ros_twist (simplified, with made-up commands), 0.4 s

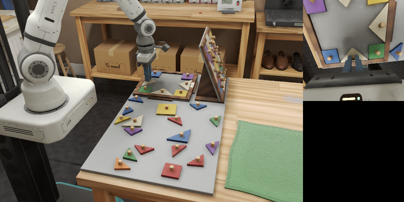R 364 296 943, 1 0 -100, 0 -100 0, 11. Base. Camera 752 -755 1504, -29 80 -52, 95 31 -5

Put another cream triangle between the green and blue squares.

twist: {linear: {x: 0.000, y: -0.001, z: -0.001}, angular: {x: 0.00, y: 0.00, z: 0.00}}
gripper: {position: 0.022}
cmd_vel: {linear: {x: 0.000, y: 0.000}, angular: {z: 0.000}}
